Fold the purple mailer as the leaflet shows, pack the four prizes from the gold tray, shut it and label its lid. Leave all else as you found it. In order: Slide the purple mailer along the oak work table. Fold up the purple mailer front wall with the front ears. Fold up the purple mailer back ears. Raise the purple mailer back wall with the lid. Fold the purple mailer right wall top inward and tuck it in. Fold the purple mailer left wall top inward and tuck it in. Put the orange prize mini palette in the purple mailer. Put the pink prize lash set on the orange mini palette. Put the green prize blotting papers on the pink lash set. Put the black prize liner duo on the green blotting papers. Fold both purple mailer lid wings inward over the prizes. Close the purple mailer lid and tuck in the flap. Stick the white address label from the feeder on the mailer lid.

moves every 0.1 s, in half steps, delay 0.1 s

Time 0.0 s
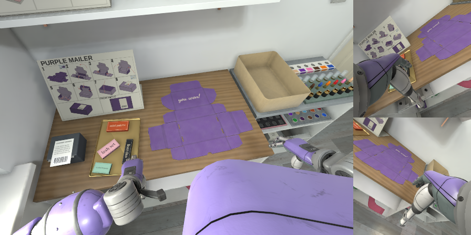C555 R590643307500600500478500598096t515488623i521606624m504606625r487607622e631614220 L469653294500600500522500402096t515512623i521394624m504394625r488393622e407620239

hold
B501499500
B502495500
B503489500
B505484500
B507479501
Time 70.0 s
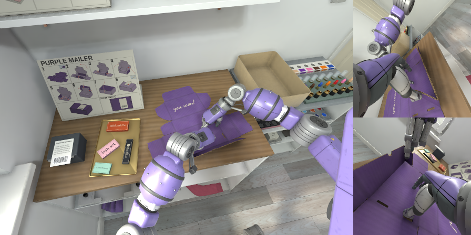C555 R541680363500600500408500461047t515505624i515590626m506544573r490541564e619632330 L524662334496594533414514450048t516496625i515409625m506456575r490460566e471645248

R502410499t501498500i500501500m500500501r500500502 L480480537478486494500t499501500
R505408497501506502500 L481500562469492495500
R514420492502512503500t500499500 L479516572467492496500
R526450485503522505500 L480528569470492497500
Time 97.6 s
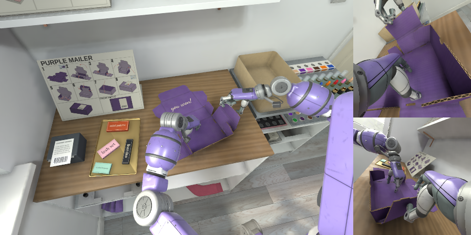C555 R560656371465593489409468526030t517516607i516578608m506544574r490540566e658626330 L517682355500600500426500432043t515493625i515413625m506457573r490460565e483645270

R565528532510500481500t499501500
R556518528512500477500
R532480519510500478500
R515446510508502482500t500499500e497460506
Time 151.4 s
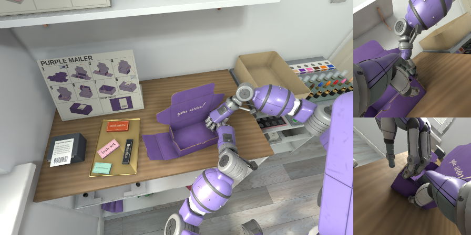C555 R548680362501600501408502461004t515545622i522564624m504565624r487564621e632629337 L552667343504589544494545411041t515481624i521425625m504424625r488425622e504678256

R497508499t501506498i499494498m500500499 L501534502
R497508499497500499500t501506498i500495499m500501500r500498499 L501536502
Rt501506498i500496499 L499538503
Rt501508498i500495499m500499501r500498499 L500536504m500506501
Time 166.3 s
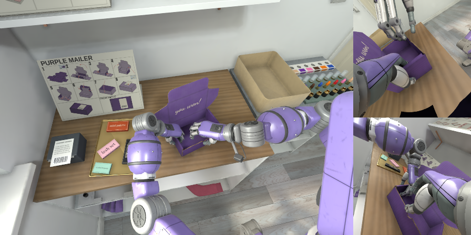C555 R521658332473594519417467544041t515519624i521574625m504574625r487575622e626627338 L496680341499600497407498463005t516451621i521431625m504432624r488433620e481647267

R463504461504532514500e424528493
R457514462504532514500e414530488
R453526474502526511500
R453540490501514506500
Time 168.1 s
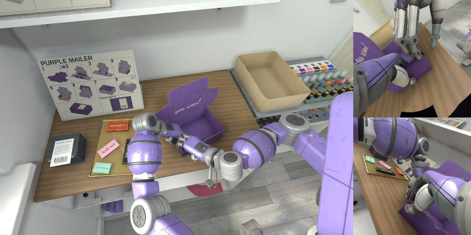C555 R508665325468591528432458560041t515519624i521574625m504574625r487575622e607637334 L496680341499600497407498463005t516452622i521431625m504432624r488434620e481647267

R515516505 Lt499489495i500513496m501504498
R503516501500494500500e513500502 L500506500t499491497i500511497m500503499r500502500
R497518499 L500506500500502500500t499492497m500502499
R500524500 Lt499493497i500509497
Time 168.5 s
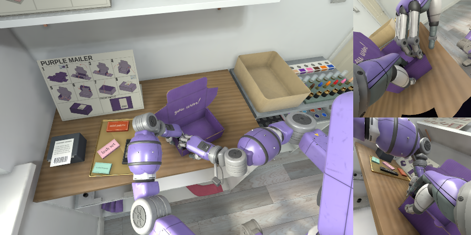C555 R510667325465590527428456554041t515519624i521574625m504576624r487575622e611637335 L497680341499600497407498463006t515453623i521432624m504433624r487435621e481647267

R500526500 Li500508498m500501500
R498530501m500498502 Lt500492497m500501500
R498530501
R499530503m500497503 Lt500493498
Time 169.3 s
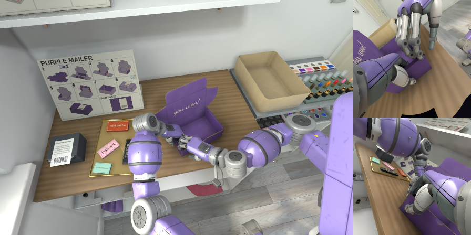C555 R509668325464589528429454553042t515519624i521575625m504577624r487575622e612638335 L497680341498600497407498463006t515454623i521433624m504433624r488436621e481647267

Li499506499
Rm500495503
Rm500494503
hold
hold
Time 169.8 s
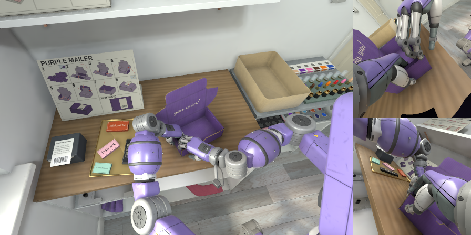C555 R510668325463589528429454553042t515519624i521575625m504576625r487575622e612638335 L497680341498600497407498464006t515454623i521433624m504433624r488436621e481647267

Rm500494502
Lt501494498i500504499
R500534504m500493501 Lt500498499i500501500
R501536506 Lt500501500i500499500m500499500r500499500
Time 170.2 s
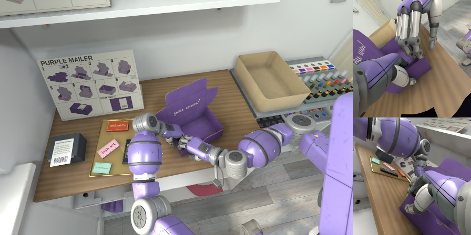C555 R509668325463589528429454553041t515519624i521575625m504576626r487575622e612639335 L497680341498600497407498464006t515454623i521433625m504433624r488436621e481647267

Lt500501500i500499500m500498500r500498500
Lt500502500i500498500m500497500r500497500
R500528504m500498500 Lt500502500i500498500
Ri500495501m500504499 Li500498500m500499500r500499500
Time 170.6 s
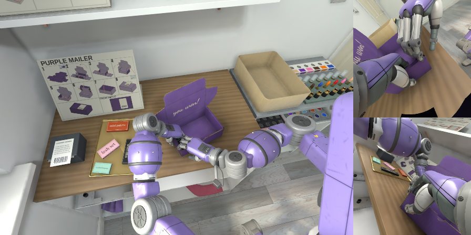C555 R510669325463589527429454553041t515519624i521579625m504570627r487575622e612639334 L497680341499600497407498464010t514457624i521432625m504432624r488434621e481647267

Ri500493501 Li500500499m500502500r500502500
Ri499491501m500504499 Li500502500m500504500r500504500
Ri499490500 Li500504500m500505500
Ri498489499 Li500504500m500504500
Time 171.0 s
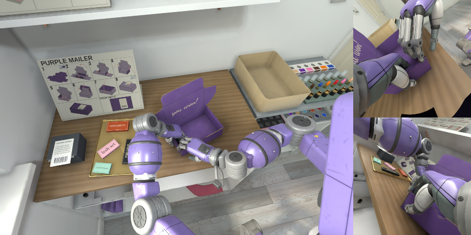C555 R510669324463589527429454553043t515519624i522580626m504574626r487575622e613639334 L497680341499600497407498464011t514458624i521431624m504433624r488436621e481647267

Ri498488499 Li500504500m500504500
Ri498487499 Li500504500
Ri499486499 Lm500504500
Ri499485499 Li500504500m500503499
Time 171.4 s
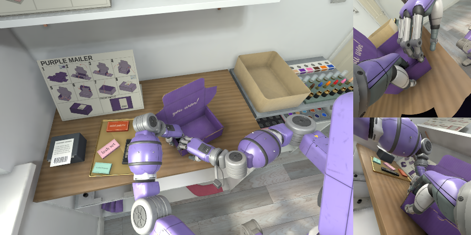C555 R510669325463589527429454553043t515519624i521579626m504575626r487575622e613639334 L497680341499600497407498464008t514458624i521434625m504436625r488437621e481647267

Ri499485498 Li500504499m500503499
Ri499484498
Ri499484498 Lm500503498
Ri499483498
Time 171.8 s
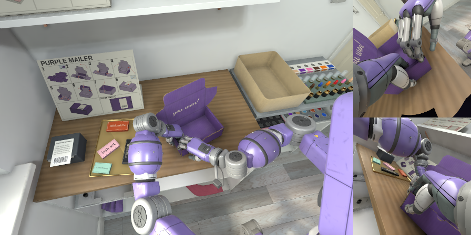C555 R510669325463589527429454553043t515519624i521578626m504575626r487575622e613639334 L497680341499600497407498464007t514459624i521435625m504437625r488437621e481647267

Lt501499499m500504498
Ri499482497
Ri499482497 Li500504498
Ri499481497
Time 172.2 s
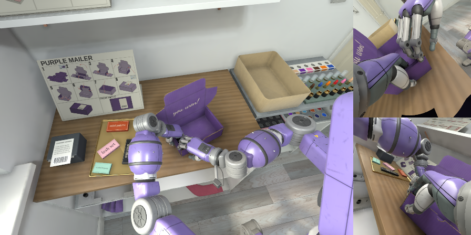C555 R510669325463589527429454553042t515519624i521577626m504574626r487575622e613639334 L497680341499600497407498464007t515459623i521436625m504437624r488437621e481648267

Lt500498500
hold
Ri499481496
Ri499480496
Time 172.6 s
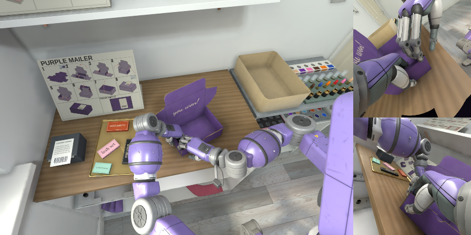C555 R509669325463589527429454553042t515519624i521577626m504574625r487575622e613639334 L497680341499600497407498464007t515458624i521436624m504438624r488437621e481648267

Li499504499
Ri500480496m500501500
hold
Ri500479496m500502500 Lt500498499i500505500m501504499
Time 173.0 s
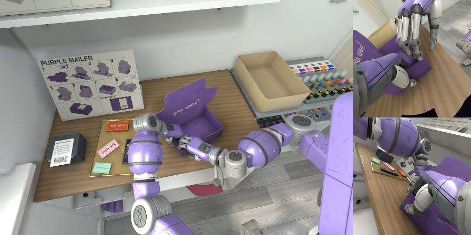C555 R509669325463589528429454553042t515519624i521576625m504574625r487575622e613639334 L497680341499600497407498464007t515458624i520436624m504438624r488437621e481648267

Rm500501500
hold
Rm500499500
Ri499479495 Lt500497499
Ri499478495 Lm500503498
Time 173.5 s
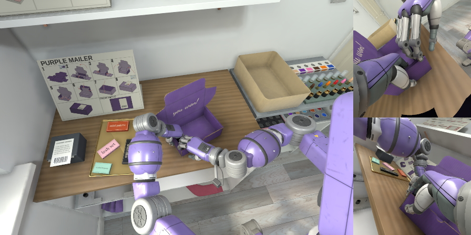C555 R509669326463589528429454553042t515519624i521576625m504575625r487575622e613639334 L497680341499600497407498464006t515459623i520437625m505438624r488437621e481647267

Li501504498
Lm499502498
Lt500496499m499502499
hold
hold
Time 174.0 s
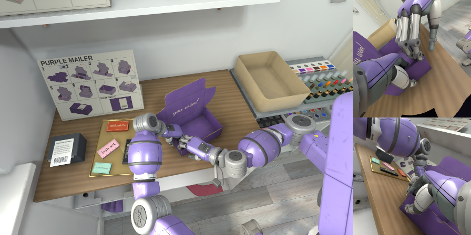C555 R509669326463589528429454553041t515519624i521575625m504574625r487575622e613639334 L497680341499600497407498464006t515458624i521436624m504438623r488437621e481647267

Ri499478495 Li499504499
hold
Lm500502500
hold
Ri500477495m501501500
Lm501502499
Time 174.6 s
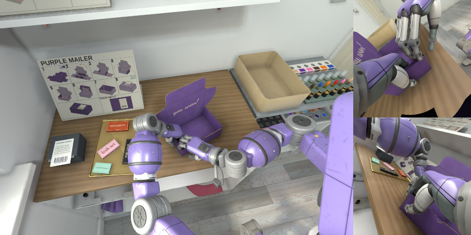C555 R509669326463589528429454553041t515519624i521575625m503574625r487575622e613639334 L497680341499600497407498464006t515458624i520436624m504438624r488437621e481647267

hold
Lt499496498m501501499
Lm500501499
hold
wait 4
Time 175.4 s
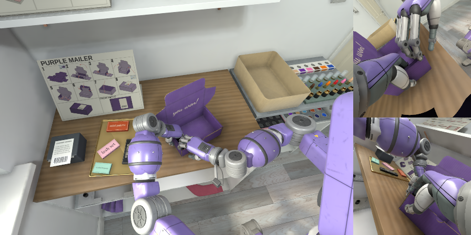C555 R509669326463589528429454553041t515519624i522575625m504574625r487575622e613639334 L497680341499600497407498464006t515458623i520436624m505438623r488437621e481648267

Ri498477495 Lt499496499m500501500
hold
Rm500501500
hold
hold
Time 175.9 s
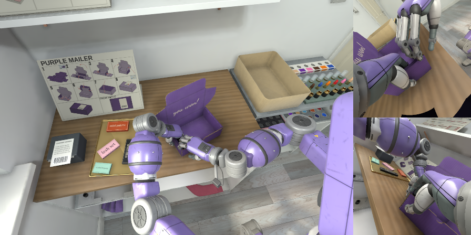C555 R509669326463589528429453553041t515519624i520575626m503574625r487575622e613639334 L497680341499600497407498464006t514458623i520436624m504438624r488437621e481647267

Lm499502500
Ri500477495 Lt500497499
Rm501502501 Li501505499
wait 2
Ri499477494 Li500505498m501501499
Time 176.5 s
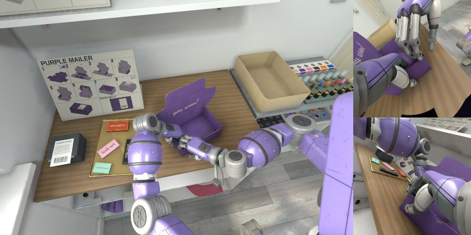C555 R510668326463588528429453553041t515519624i521575626m504574625r487575622e613639334 L497680341499600497407498464006t515458623i521436624m504438624r488437621e481647267

hold
Li499505498
hold
Lt499497500
Lm500501500
hold
Lt499497499
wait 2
Li500505499
Rm500503500
hold
Lt499498499
Ri499478494
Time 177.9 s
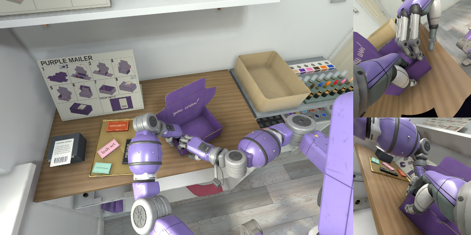C555 R509668326463588528429453553041t515519624i521574626m504575625r487575622e613639334 L497680341499600497407498464006t514458624i521436624m504438624r488437621e481647267

Li499505499
hold
Rm501502501 Lt499498499
hold
hold
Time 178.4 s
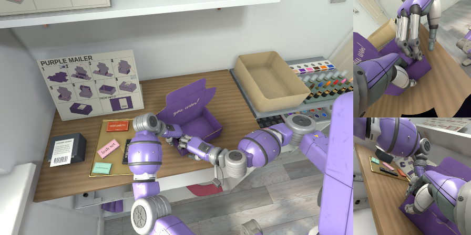C555 R510668326463589528429453553041t515519624i521574625m504575625r487575622e613639334 L497680341499600497407498464007t514459624i520436625m504438624r488437621e481647267

R503530501 L499502503m500501499
R505530501 L502502503
R506528503 Li501504498
R505528501
R505528501m501503501 L499500503
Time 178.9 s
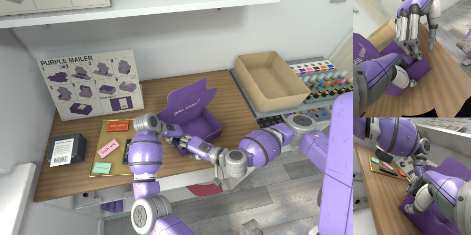C555 R510668326463589528429454553040t515519624i521574625m504574625r487575622e613639335 L497680341499600497407498464007t514459624i520437624m504438623r488437621e481648267

R508528502 Lm500500501
hold
Rm501502501 Lt499496498
Li499503499
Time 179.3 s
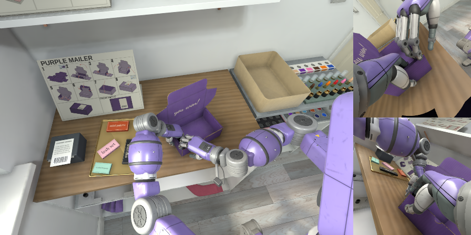C555 R510668326463589527429454553041t515519624i521574625m505575626r487575622e614639335 L497680341499600497407498464007t514459623i520437624m504438624r488437621e481648267

hold
hold
Rm500502501 Lt499496499
Li500503500
hold
Li500502500
Rm500501500 Lt499495499
hold
Li501502499
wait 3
Lm500500499
Li499502499
Lt499496498
hold
Li500502500
Rm500500499
hold
hold
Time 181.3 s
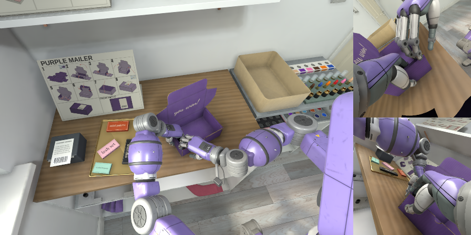C555 R510668326463589527429454553041t515519624i521574625m504575625r487575622e614639335 L497680341499600497407498464007t515459624i521436624m504438624r488437621e481647267

hold
Ri499479495m500500501
hold
hold
Lt499495498
hold
hold
hold
hold
Rm500499500 Lt500495499
hold
Rm500499499
hold
Rm500501500
Ri500479495
hold
hold
hold
hold
Ri498479495
hold
hold
hold
hold
Lt500496498
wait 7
Li500502499
hold
hold
hold
Lt501495499
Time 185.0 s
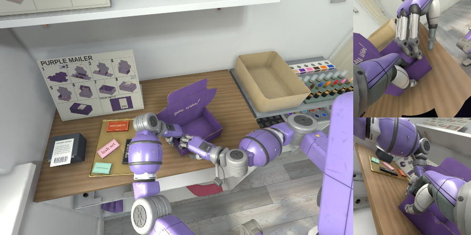C555 R510668326463589527429454553041t515519624i521574625m504575625r487575622e614639335 L497680341499600497407498464007t515459624i521436624m504438623r488437621e481647267

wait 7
L502502503i499503500m500501500r500501500
L505502504t499505499i499497501m500495501r500495500
L505502504t497519500i500490501m500490501r500490501
Lt497523500i501488501
Lt499519500i501493500m500494501
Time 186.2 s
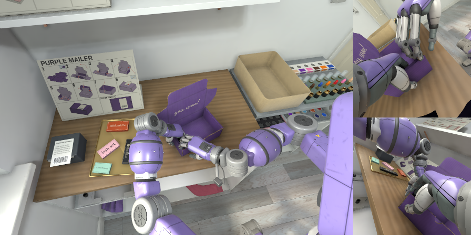C555 R511668326463589527429454553041t515519624i521574625m504575625r487575622e614639335 L498680342499600497407498464023t514469624i520430625m504431624r488430621e481648267

Lt502507500i501499500r500498500
Lt502500500
Lm500499500
Ri500479496
hold
Ri499480496
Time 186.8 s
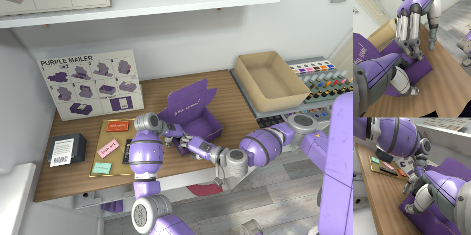C555 R511668326463589527429454553041t515519624i521574625m504575625r487575622e614639335 L498680342499600497407498464038t514480624i521427625m504427625r488427621e481648267

hold
hold
L498502504
hold
hold
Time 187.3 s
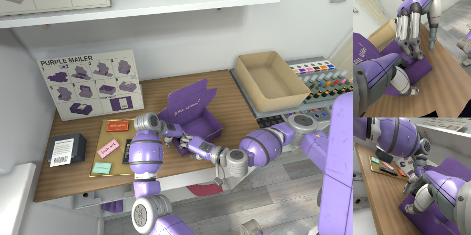C555 R511668326463589527429454553041t515519624i521574626m504575625r487575622e614639335 L498680342499600497407498464038t514480624i521427625m504427625r488427621e481647268

hold
Rt500504500i500493499m500495500r500495500 L500468500t501506500i500494500m500494500r500493500
R504528502i500497499 L499434498500498500500t501512500i500488500m500488500r500488500e486470504
R504522502t500504500i500498500m500495500r500495500 L493412492500494500500r500489500
R500512504t500504500i500499500m500496500r500496500 L481412483499488498500
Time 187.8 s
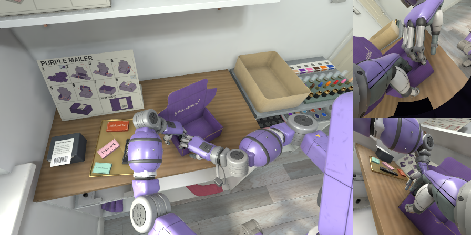C555 R511669326463589527429454553037t515522624i521577625m504571625r487571622e614639335 L498671341498600497407497463053t515487624i521419625m504419625r487418622e479642268

R498502504498502497500i500499500m500497500 L462432474499478498500
R497492502501500502500t500503500 L446456462500468500500r500499500
R498482501502500503500t500501500i500498500r500499500e499488503 L441478458500464500500
R503476501500502500500t501506499i500495500m500498500 L438484457500462500500
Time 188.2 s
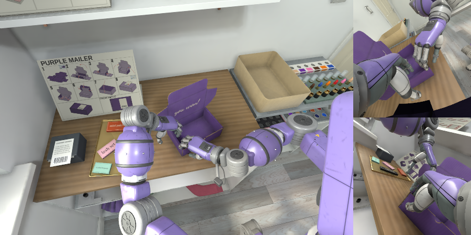C555 R511668326463589527429454553032t515525624i521577625m504567625r487568622e614638335 L489658335499600497416498446062t515492624i521415625m504415625r487415621e472640259

R512480509495508496500t501507498i500494499m500497499 L438490469499462498500
R520486518491512492500t500500501i500498500m500501500 L442498483499464498500
R524490525488516488500t499497501i500496500m500501500 L443504498500464500500
R524490525488516488500 L445506509501464502500
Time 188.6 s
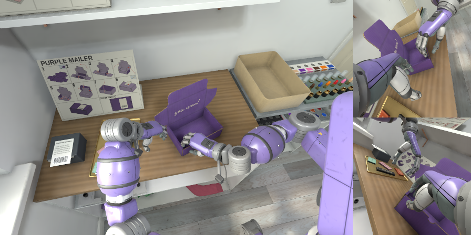C555 R514664329468591525431459560025t516529624i521572625m504566625r487567622e615634336 L476656329501600497434498425062t515492624i521415625m504415625r487414621e467640250

R525490523489516490500i500496500 L448510519500462500500
R525490523489516490500t500504499i500499500m500499500e503478505 L450512525500462500500
R527494523489516490500t500501500i500498500m500501500 L449512527500464500500
R528498525489516490500t500499500m500501500 L449510527501464502500
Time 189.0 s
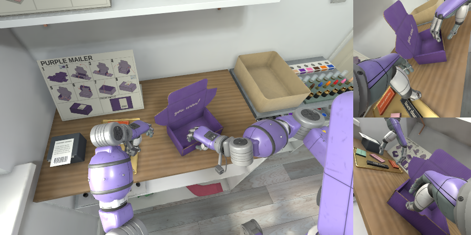C555 R520662334478595521436470571024t515528624i521568625m504566625r487567622e616630337 L464658333502600497458498409062t515492624i521415625m504415625r487414621e467640250

R531502526489518490500t500498500m500501500 L449510527501462502500
R532506528489518490500t500499500 L449512527503462501500
R534508527489516490500 L447514528503462501500
R533514525491516492500 L447512528501462502500
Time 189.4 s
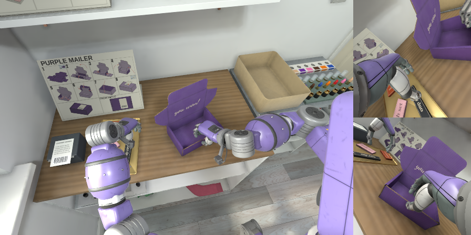C555 R527662339488598516444480580025t515527624i521567625m504567625r487567622e619629337 L453660339502600499485499401062t515492624i521415625m504415625r487414621e468639252

R523524519494512494500e509502499 L449510527500464500500
R513532511497508495500e506508499 L449512527500464500500
R505532504e503510498 L449512527501462502500
R501526502 L452512525501464502500
